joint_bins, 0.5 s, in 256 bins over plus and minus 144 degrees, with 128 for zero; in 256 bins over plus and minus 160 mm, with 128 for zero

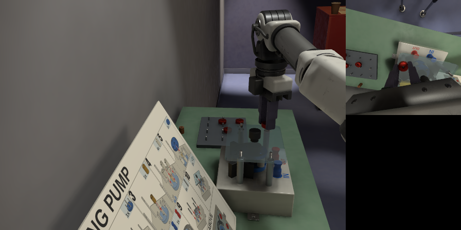R joints -58 97 72 131 73 99 79, 578 -53 995, 0 0 -100, -43 90 0, 24. Torso joints 622. Base. Camera 645 715 1348, 19 -90 -40, -98 -18 -5

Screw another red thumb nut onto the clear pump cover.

128 131 128 127 126 127 128 91 127 128 128 128
